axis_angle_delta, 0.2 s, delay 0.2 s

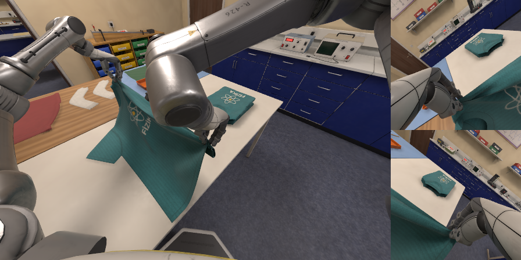R 394 1 1075, 0 0 -100, 80 -60 0, 0, tips 17 41 135, 26 54 136, 4 54 135, -11 51 132. L 754 476 1075, 0 0 -100, -79 61 0, 1, tips 16 -37 134, 26 -54 136, 7 -55 137, -11 -52 132. Base. Head 6 46. Camera 136 11 1379, 69 7 -72, 10 -100 0

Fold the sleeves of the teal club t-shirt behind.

right position: 1.7 -1.8 3.0; rotation: -0.04 0.08 1.00 2.5; thumb: 0.7 4.5 -2.6; index: -0.9 -2.6 -1.4; middle: 0.2 -1.3 -0.7; ring: 0.0 0.0 0.0
left position: 0.0 -0.2 3.0; rotation: 0.05 -0.15 0.99 2.3; gripper: 0.0; thumb: 0.7 -4.7 -2.6; index: -0.8 2.6 -1.4; middle: -0.2 1.7 -1.0; ring: 0.0 0.0 0.0
base: 0.0 0.0 0.0
